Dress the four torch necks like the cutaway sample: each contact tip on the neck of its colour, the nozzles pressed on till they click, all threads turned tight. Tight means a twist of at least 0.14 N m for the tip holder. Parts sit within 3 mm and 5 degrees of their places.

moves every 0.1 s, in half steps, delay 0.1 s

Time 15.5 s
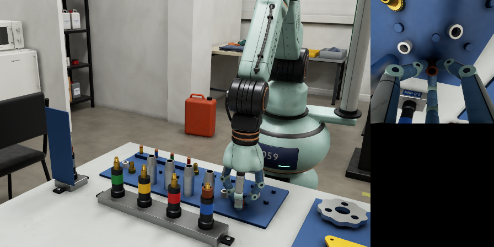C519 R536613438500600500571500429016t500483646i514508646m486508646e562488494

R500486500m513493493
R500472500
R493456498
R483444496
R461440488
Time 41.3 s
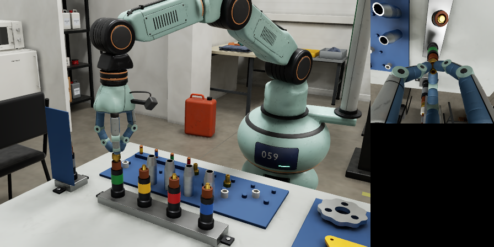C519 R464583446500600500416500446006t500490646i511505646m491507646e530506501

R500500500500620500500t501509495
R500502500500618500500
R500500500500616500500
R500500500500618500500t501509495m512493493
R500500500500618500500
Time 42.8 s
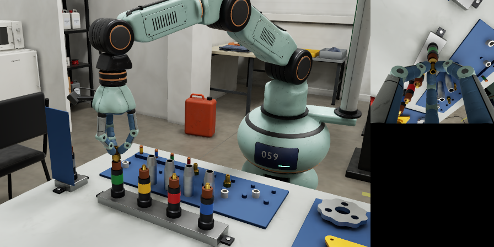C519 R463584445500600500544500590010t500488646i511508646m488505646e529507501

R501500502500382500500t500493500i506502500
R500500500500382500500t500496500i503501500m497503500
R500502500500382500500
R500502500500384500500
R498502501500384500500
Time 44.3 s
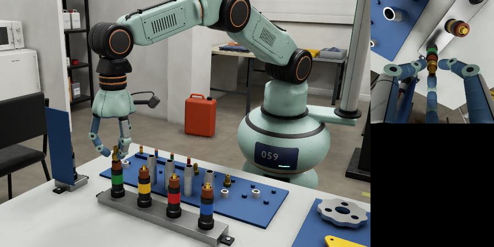C519 R463586446500600500473500404024t500480646i517511646m482509646e529508501

R500504500501384502500
R502504499500384500500
R500504500500382500500
R500504500500382500500
R500502500500384500500
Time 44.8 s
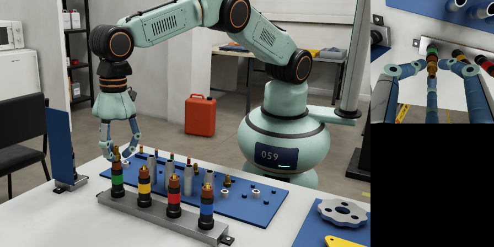C519 R463587446500600500575500434024t500480646i517511646m482509646e529508501

R500500500500384500500t500505500i497498500m503499500
R500500500500382500500
R500500500500390500500m503499500
R500500500500434500500t500499500i497498500m503498500
R500500500500478500500t500499500i497498501m503498501
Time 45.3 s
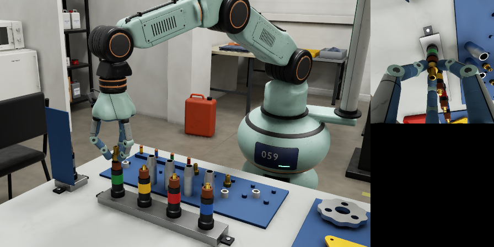C519 R463587446500600500593500536018t500484647i515509646m485509646e529508501

R500500500500496500500t500501500i500499500m500501500
R500500500t500506498i495497497m505498497
R500500500500508500500t500510496i490494494m510495494
R500500500500550500500t500511494i487492492m513493492
R500500500500594500500t500510495m512493493
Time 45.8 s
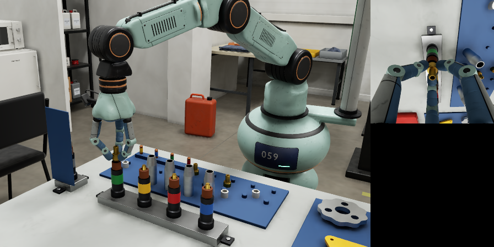C519 R463587446500600500590500544015t500485646i513508646m486508646e529508501

R500500500500614500500i488494493
R500498500500616500500
R500498500500618500500m510492494
R502498499500618500500i487494493
R502498499500618500500
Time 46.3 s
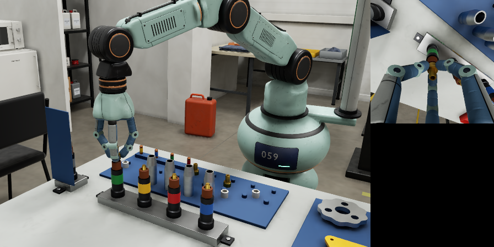C519 R463588446500600500585500447014t500486646i514507646m487508645e529508501

R500498500500618500500
R500498500500618500500
R502500499500618500500
R502500499500618500500t500510495i487495493
R500498500500616500500
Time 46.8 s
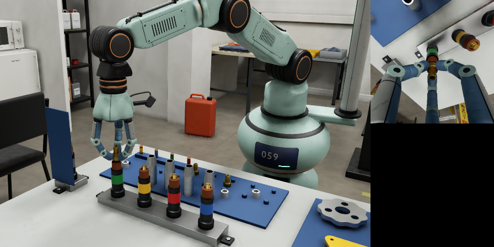C519 R463588446500600500488500401014t500485646i513507646m487507645e529508501

R500498500500618500500
R499498498500616500500
R499498498500618500500
R500500500498618501500
R500500500498618501500i488495494m511494494
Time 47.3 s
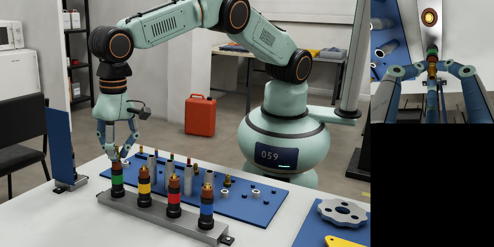C519 R463588446500600501406500466014t500485646i513508645m487507645e529509501

R500498500500618500500
R500498500500618500500
R500498500500618500500
R500498500500616500500
R500500500500616500500
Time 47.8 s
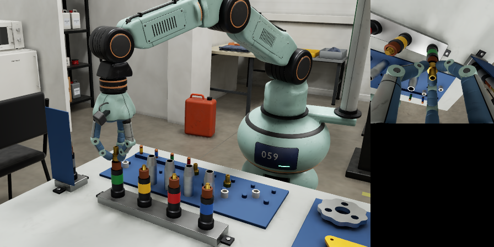C519 R463588446500600500429500570014t500486646i513508646m487508645e529508501

R500500500500616500500
R500498500500618500500
R500498500500618500500
R500498500500608500500t500508497i491496496m508494496
R500498500500568500500t500503499i497499499m503498499
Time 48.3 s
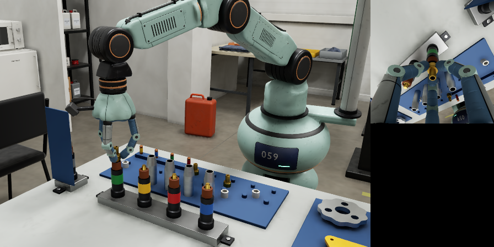C519 R463588446500600500531500595014t500486646i513508646m487508645e529508501

R500498500500514500500t500499500i501500500m499500500
R500500500500452500500t500497500i502501500m498501500
R500500500500406500500
R500500500500388500500
R501500502500384500500
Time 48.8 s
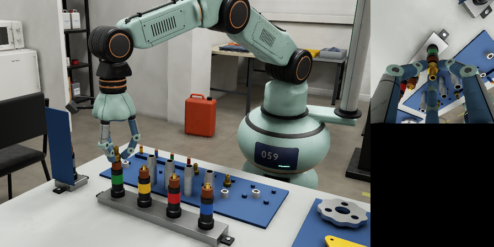C519 R463588446500600500524500597019t500483646i515509646m485509646e529508501

R501500502500382500500
R500500500500382500500t500499500
R500500500500382500500i501500500m499500500
R500500500500382500500t500498500m499501500
R500500500500384500500i501501500
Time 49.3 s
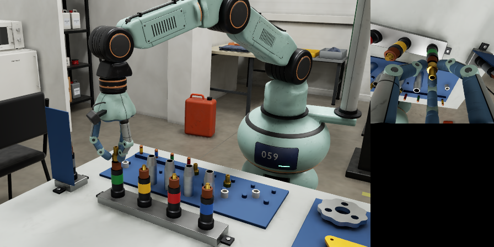C519 R463588446500600500424500565020t500482646i516509646m484509646e529508501

R500500500500384500500i501501500
R500500500500384500500m499500500
R500500500500382500500
R500500500500382500500
R500500500500382500500
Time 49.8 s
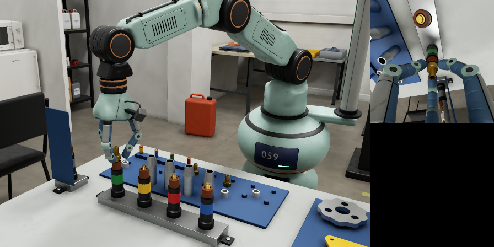C519 R463588446500600500408500460023t500480646i517510646m483510646e529508501

R500500500500382500500
R499500498500384500500
R499500498500384500500
R500500500500382500500
R500500500500384500500
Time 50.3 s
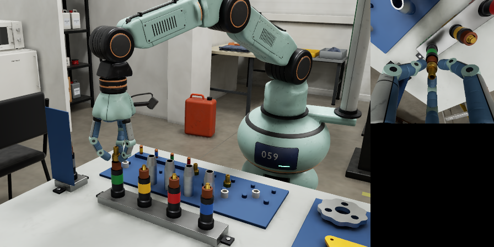C519 R463588446500600500496500400023t500480646i517510646m483510646e529508501

R500500500500382500500
R500500500500384500500
R500500500501384502500
R500500500501382502500
R500500500500384500500t500504500i497498500m503498500
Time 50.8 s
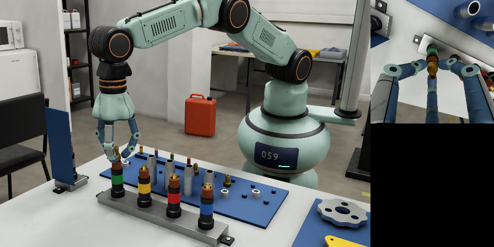C519 R463588446500600500588500452023t500480646i517510646m483510646e529508501

R500500500500384500500
R501500502500390500500t500504500i497498500
R500500500500432500500t500504500i496497500m503498500
R500500500500476500500t500499500i501500500m504498500
Rt500502499i498498499m502499499
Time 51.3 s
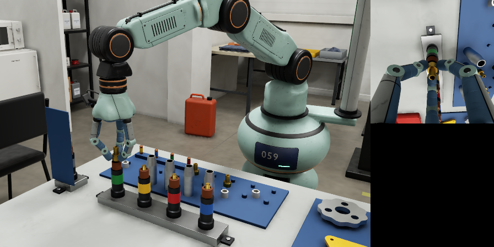C519 R463588446500600500590500544017t500484647i514509647m485508646e529508501

Rt500506497i493495496m507497496
R500500500500508500500t500508496i490494495m509496495
R500500500500550500500
R500500500500594500500t500507497
R500500500500614500500t500507497i490495495m508494495
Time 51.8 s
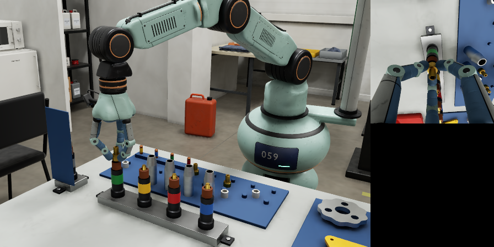C519 R463588446500600500595500531015t500485646i514508646m487508646e529508501

R500500500500616500500t500508497i488494494m509493495
R500500500500618500500t500509496i487494493m511493494
R500500500500616500500
R500500500500616500500m511493494
R500500500500618500500t500510495
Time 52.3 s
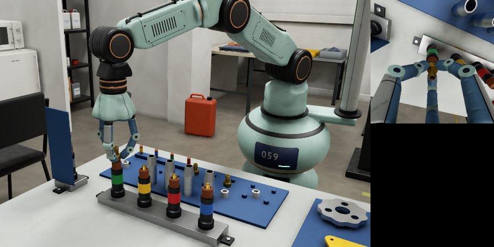C519 R463588446500600500571500429014t500485646i513507646m487507646e529508501

R500500500500618500500
R502500499500618500500
R502500499500618500500
R500500500500618500500
R499500498500618500500
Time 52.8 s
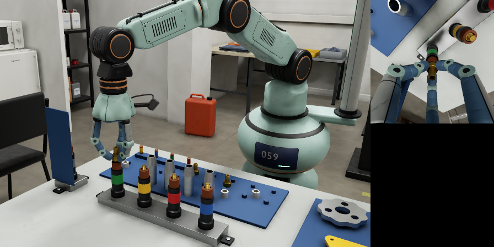C519 R463588446500600500467500405014t500485646i513508646m487507646e529508501

R499500498500618500500
R500500500498616501500
R500500500498616501500
R500498500499618498500
R499500498499618498500
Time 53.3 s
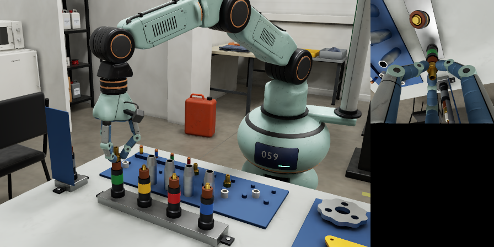C519 R463588446500600500401500488014t500485646i513508646m487507646e529508501

R499500498500616500500
R500498500500616500500
R500500500500616500500
R500500500500618500500
R500500500500618500500
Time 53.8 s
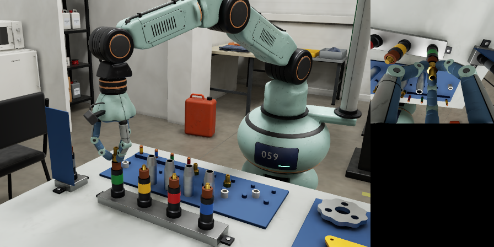C519 R463588446500600500446500584014t500485646i513508646m487507646e529508501

R500500500500616500500
R500498500500616500500
R500498500500610500500t500507497i490495495m508494495
R500500500500568500500t500502499i497498499m503498499
R500500500500514500500t500499500i501500500m499501500
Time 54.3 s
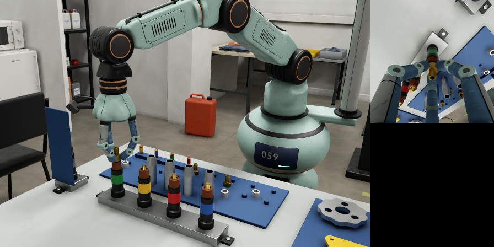C519 R463588446500600499550500587014t500485646i513508646m487507646e529508501

R500500500501452502500t500497500i502501500m498502500
R500500500501404502500
R500500500500384500500
R500500500500384500500
R500500500500384500500t500499500i501501500m499500500
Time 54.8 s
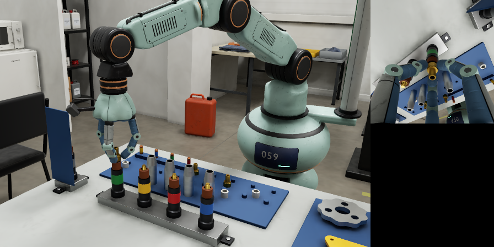C519 R463588446500600500502500600020t500482646i515509646m485509646e529508501

R500500500500384500500i502501500
R500500500500384500500t500498500
R500500500500384500500
R500500500500382500500m499501501
R500500500500382500500
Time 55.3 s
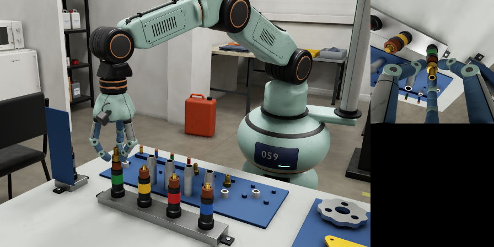C519 R463588446500600500412500547023t500480646i517510646m484509646e529508501

R500500500500382500500
R500500500500382500500
R500500500500382500500
R500500500500384500500
R500500500501384502500
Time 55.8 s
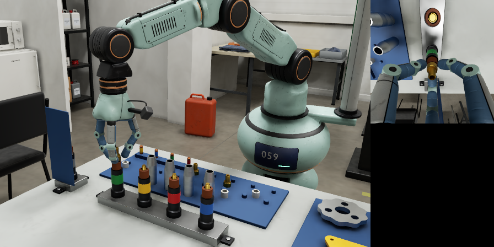C519 R463588446500600500419500441024t500480646i517510646m483510647e529508501

R500500500501384502500
R500500500500382500500
R500500500500384500500
R500500500500382500500
R502500499500384500500
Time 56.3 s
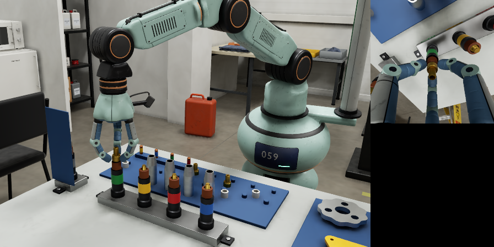C519 R463588446500600500518500402024t500480646i517510646m483510647e529508501

R500500500500384500500
R500500500500382500500
R500500500500382500500
R500500500500382500500t500504501i497498501m505497500
R500500500500382500500
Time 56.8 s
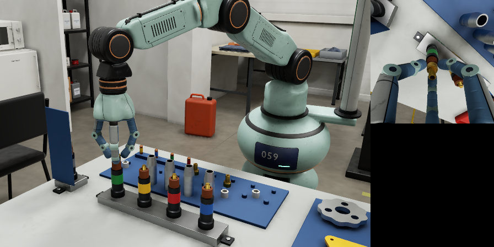C519 R463588446500600500596500472024t500480646i517510646m483510647e529508501

R500500500500390500500t500504500i496498500
R500500500498434501500t500506500i495497500m501499500
R500500500498476501500t500502499i498499499m502499499
Rt500505497i494495496m508496496
Rt500508495i489493493m513494493
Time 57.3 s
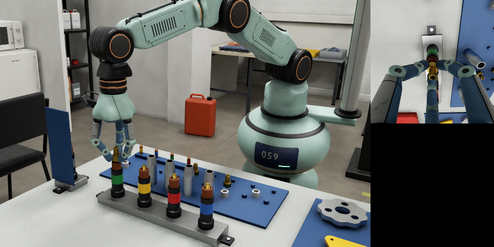C519 R463588446500600500589500545016t500484648i514509648m486507647e529508501

R500500500500510500500t500510495i488492493m514493492
R500498500500550500500t500514493i482488489m520490488
R500498500500594500500t500517491i479487486m522488486
R500498500500612500500t500518490i477487484m523487484
R500498500500616500500t500520488i474486481m525485482
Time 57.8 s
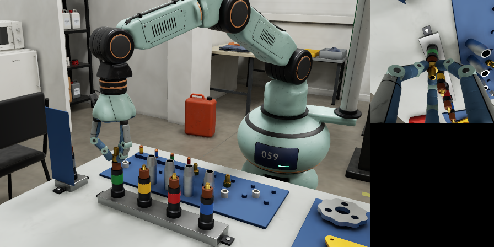C519 R463588446500600500600500510013t500485646i514507646m488507646e529508501

R500498500500618500500t500522487i471485479m527484480
R500498500502618499500
R500498500502618499500
R501498502500618500500
R501498502500618500500
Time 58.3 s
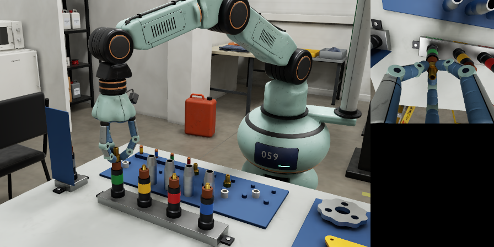C519 R463588446500600500553500415013t500486646i513507646m489507646e529509501

R500498500500616500500
R502498499500618500500
R502498499500618500500
R502498499500616500500
R502498499500618500500
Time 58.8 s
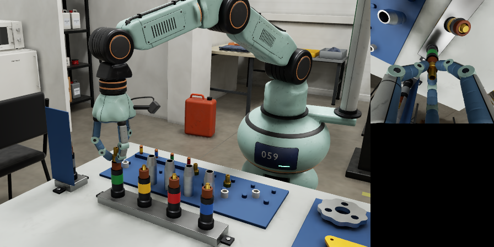C519 R463588446500600500447500415013t500486646i513507646m488507646e529509501

R502498499498618501500
R500498500498618501500
R500498500500616500500
R499498498499618498500
R500498497500618500500
